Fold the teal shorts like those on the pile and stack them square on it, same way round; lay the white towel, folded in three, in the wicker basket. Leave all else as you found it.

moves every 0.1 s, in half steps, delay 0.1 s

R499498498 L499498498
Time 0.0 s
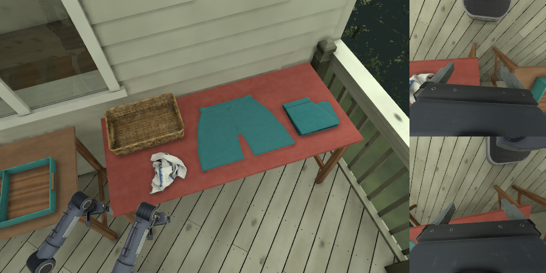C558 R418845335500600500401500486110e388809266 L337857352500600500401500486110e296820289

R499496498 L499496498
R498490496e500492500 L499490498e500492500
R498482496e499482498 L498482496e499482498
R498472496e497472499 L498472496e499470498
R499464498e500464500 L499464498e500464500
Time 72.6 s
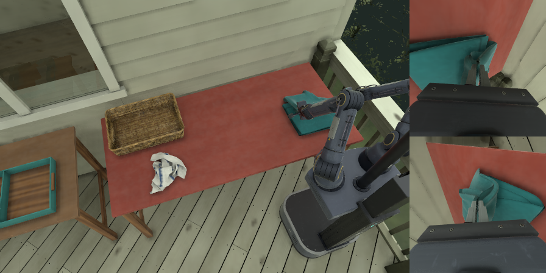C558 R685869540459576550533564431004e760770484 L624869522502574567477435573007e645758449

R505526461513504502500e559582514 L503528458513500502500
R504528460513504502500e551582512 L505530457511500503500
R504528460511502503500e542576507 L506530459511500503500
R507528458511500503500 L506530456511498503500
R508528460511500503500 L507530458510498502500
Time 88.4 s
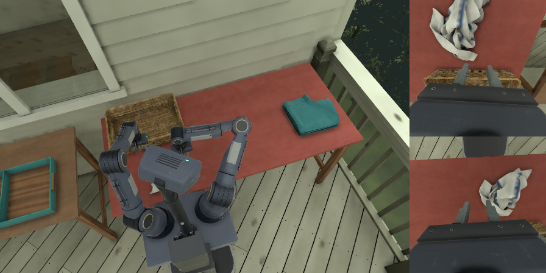C558 R445844427501600500407501463037e522785437 L384844442500600505402501480037e389744373

R492520497500472500500e489524514 L503522510513518500500
R492524497501472502500e490530516 L505526509513518500500
R492528497501472502500e489530514 L503530510512516501500
R493530499500472500500e489530514 L505534509512516501500
R492534497500472500500 L503536510513518500500
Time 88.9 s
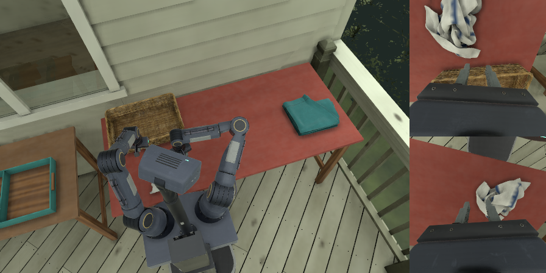C558 R443850427500600500419500441037e520792440 L385851445501599515400502496037e387745374

R492538497500472500500 L503538510513518500500
R492540497500472500500 L506540511513518500500
R492542497500474500500 L506542512513516500500
R492544497501474502500e490534512 L506544512512516498500
R494546497501472502500e492536511 L504544512511518499500
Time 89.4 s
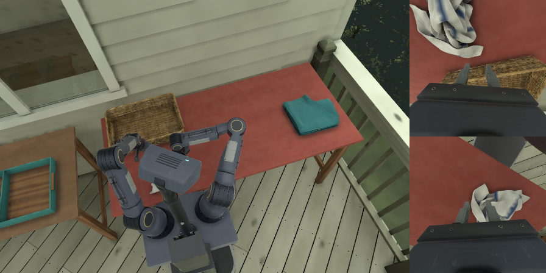C558 R441860427500600500436500423037e517799443 L386862448505597526401502511037e383749380

R494548497500472500500e488538511 L504546512512518501500
R492548497500472500500e489534510 L506548511513518500500
R493548499500474500500e491536509 L506550512513516500500
R495552498500472500500e493538508 L505552513511516499500
R494562497500472500500e488542508 L506558515508516498500
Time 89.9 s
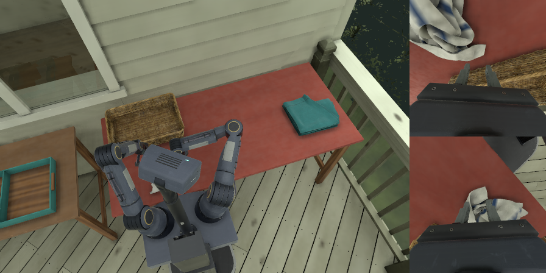C558 R439872427500600500455500411037e515806446 L388873452509594534403500525037e378754386

R492570497501472502500e488542506 L506566515508516498500
R492570497503476501500e488544506 L507566514508514498500
R496564497502478499500e487544505 L508560512505510497500
R496550497500484500500e490532503 L506544511504508498500
R498536496500490500500 L503532505504506498500
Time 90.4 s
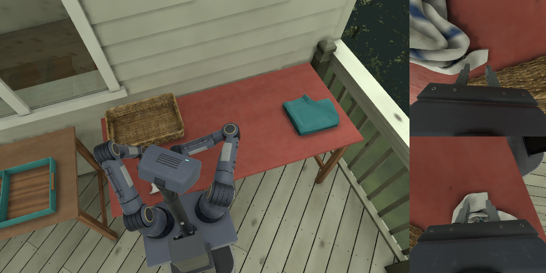C558 R438890427500600500478500402037e511819447 L389890456516591538407500538037e369769397

R499518498 L503516501
R499504498501498502500
hold
hold
hold
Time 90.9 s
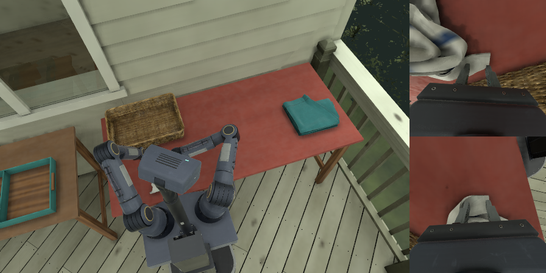C558 R437894427499600500481500402037e511820447 L390894457517591539408500540037e367771398

hold
hold
R502498499
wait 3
R499508498 L499508498
R499518498499500498500 L498514496501502502500
R501524497 L496520497
R501522497 L496516497
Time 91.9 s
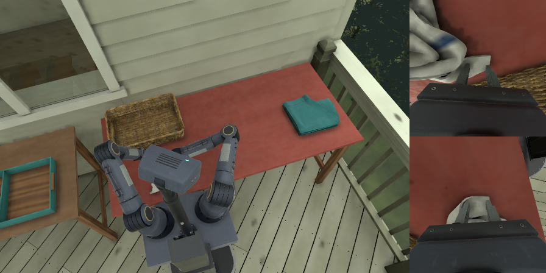C558 R437896427500600500481500402037e511821448 L389896457517591539409500541037e367773399

R501514497 L499510498
hold
R502500499502498499500
hold
hold
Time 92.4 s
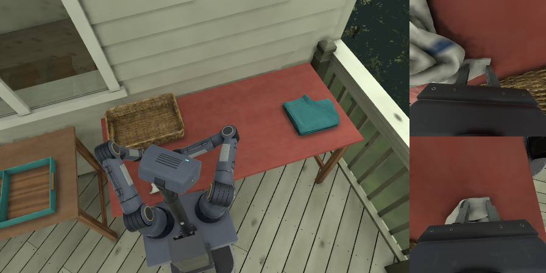C558 R437899427501600500482500402037e510822448 L389898457517591539409500541037e367774400

L499500498
R499500498
R499502498 L502502499
L503504501
R501502497
L500504500
R501502497
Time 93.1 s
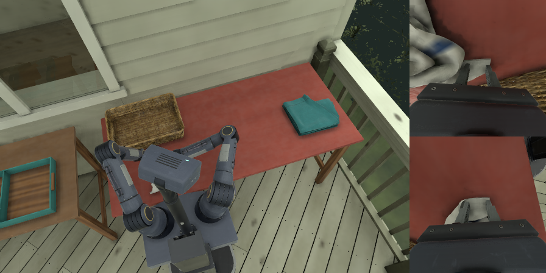C558 R437899427501600500482501402038e510822448 L389898457517591539409500541037e367775401

R499504498
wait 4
L500504500
hold
hold
hold
R501502497498500501490 L502502499500500500490
R501502497498500501490 L502502499500500500490
R500504500500500500490 L500504500500500500490
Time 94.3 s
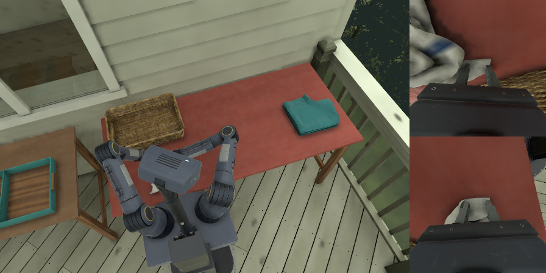C558 R437899427501600500482500402038e510822448 L389898457517591539409500541037e367775401

hold
R501502497500502500492 L501504497500500500490
hold
R501504497500500500500 L501504497500500500497
hold
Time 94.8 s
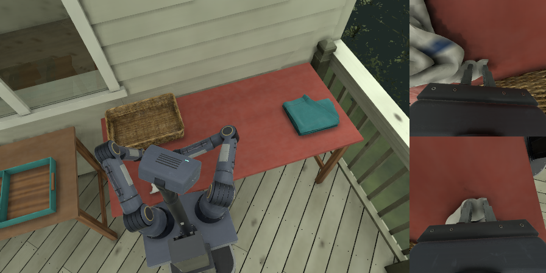C558 R437899427500600500481500402020e510822448 L389898457517590539409500541020e366775401

hold
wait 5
R502502499500500500490 L501504497498500501490
R502502499500500500490 L501504497498500501490
R501504497500500500490 L501504497500500500490
hold
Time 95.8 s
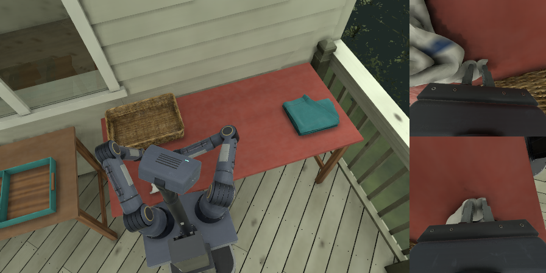C558 R437899427500600500482501402019e510822448 L389898457517590539409500541010e367775401

L499504498500500500495
R502504499500500500495 L499504498498500501495
R502504499500500500495
hold
hold
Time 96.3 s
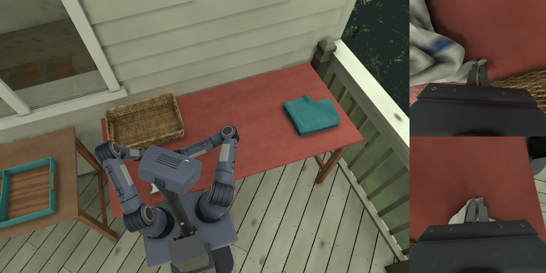C558 R437899427500600501482501402005e510822448 L389898457517591539409500541005e367775401

L499506498500498500490
R502502499499500498490
L499504498
R501504497
R501504497500500500500
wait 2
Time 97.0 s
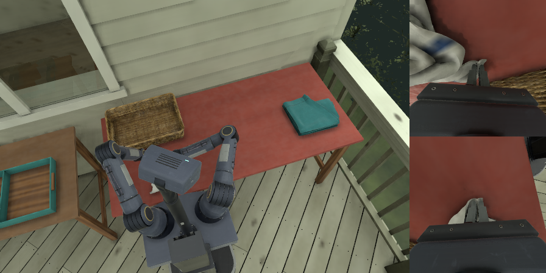C558 R437899427501600500482500402004e510822448 L389898457517591539408500540005e367775401

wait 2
R502490499500496500500 L501492497
R502476499500492500500 L500478496499502498500
R501456497500486500500 L502458495497502495500
R503440496498482501500e510466497 L501442493496502493500
R504432498500476500500e507464496 L503436494497500495500
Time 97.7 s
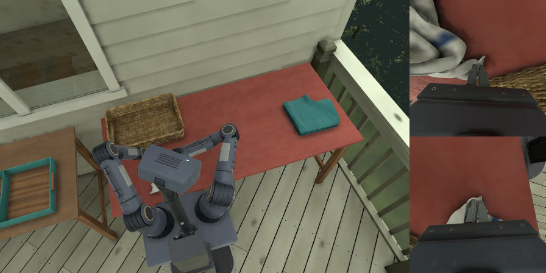C558 R437891427500600500490500400004e511817448 L390891456520591537409503541005e365771396

R504434500502472499500e507464496 L503436492498498496500
R503440501504470498500 L504440491499496498500
R505448502503472496500 L503448489499492498500
R506450503504472495500 L502450490500490500500
R509454504504472495500 L502454490500490500500
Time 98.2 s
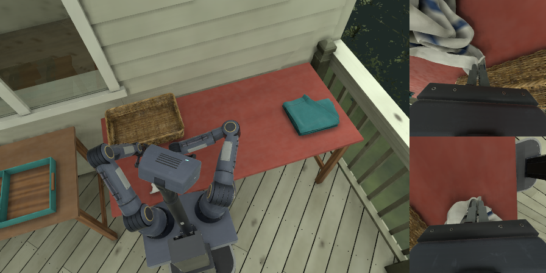C558 R439876428502600503515502401004e512807446 L390877455519591537407505536005e367760388

R508458507505470497500e506478495 L501458488500490500500
R509460509505470497500 L499460489500490500500
R510464511505472497500 L498462488501490502500
R512464510504472495500 L500462487501490502500
R512466510505472497500 L500464487501490502500
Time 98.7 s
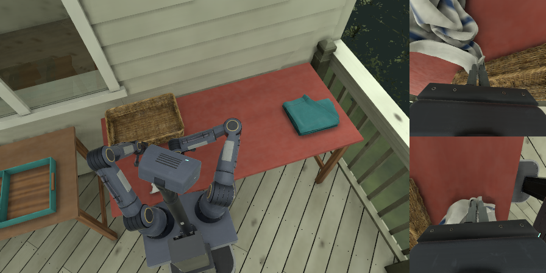C558 R441866430504600508539506408004e514800444 L390867452515591539404504528005e372752380

R510464511505472497500e512484494 L500466487500490500500
R511464512505470497500e512490494 L500466487500490500500
R511466512504470495500 L501464488500490500500
R511466512504472495500 L501464488501490502500
R510464511505472497500 L502464487501492502500
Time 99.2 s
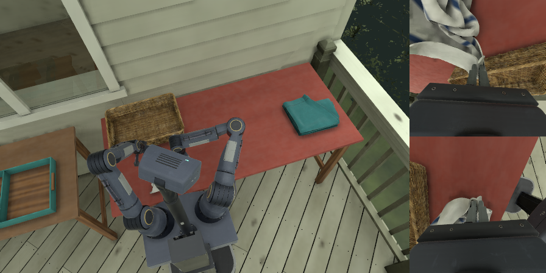C558 R444858434504599513561507421004e518796442 L390858449511591541402503520005e377746372

R510462511505470497500 L502462486501490502500
R510462511507470496500 L502460487500490500500
R508460512507472496500e509486491 L502458487500490500500
R506458511509472495500e507484492 L502458487501488502500
R506458511509472495500e507484492 L505458488501488502500
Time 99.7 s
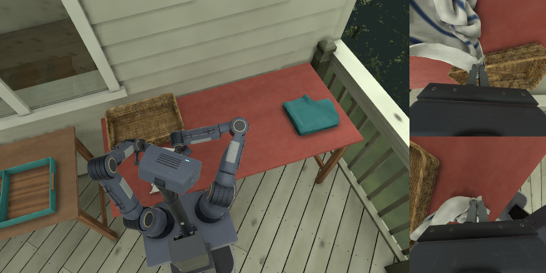C558 R446848437503598519579509440004e521791440 L390848446507591542401503511005e381742363

R508456512509472495500e511482490 L505456488501488502500
R508458512509474495500 L503458489501488502500
R506456512509472495500e512468480 L505456488503488501500
R505456513511472494500e516456474 L505456488503486501500
R505456513512472496500e517464476 L504456487503486501500
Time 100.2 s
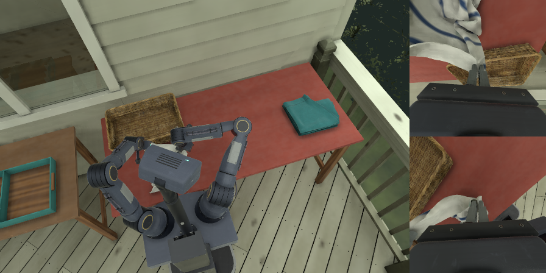C558 R448838440502596526591509459004e523786437 L391838444502590543400502502005e384739356

R505456513510472497500 L504456487501488502500
R507456514509472495500 L505456488501488502500
R506456515509472495500 L505456488501488502500
R506456515509472495500 L505454488503488501500
R506454515511472494500 L507454487503488501500
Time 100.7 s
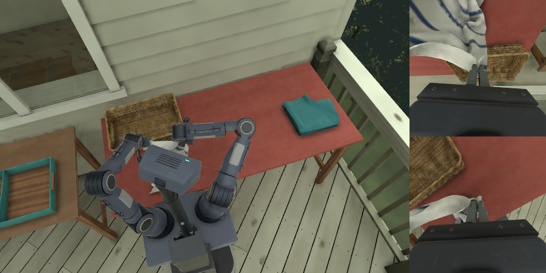C558 R449826445497594535599508486004e528779431 L393826441496589545400500490005e384737345

R506456515511474494500e516484483 L507456487502488499500
R504454516509472495500e518474475 L507454487501488502500
R504454516510472497500 L507454487501486502500
R504454516510472497500 L507454487501486502500
R505454518509472495500 L507456487503488501500
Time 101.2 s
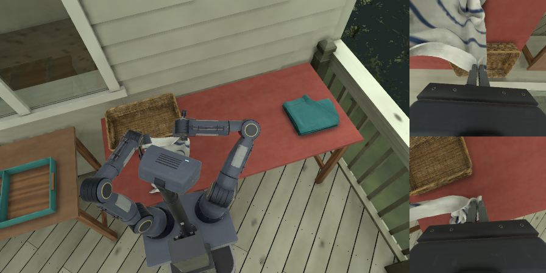C558 R450816449492591541600505508004e531775427 L394815438491589545402500481005e382737340

R504458516509476495500 L508458489503490501500
R502464512509478495500 L506464490500490500500
R500472509507482496500 L505472493500492500500
R501480506504488498500 L503480494
R501488502 L502488495501498502500
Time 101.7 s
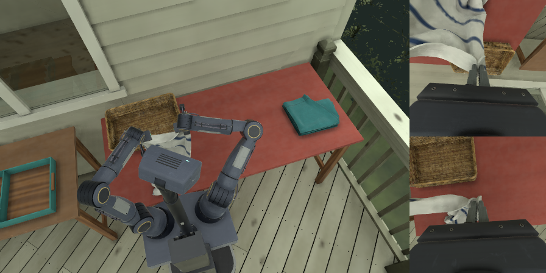C558 R451806453487589545596500527004e534775425 L396806436487588545404500473005e380738337

hold
L501498497500498500500
hold
hold
R499498498500498500500 L499500498
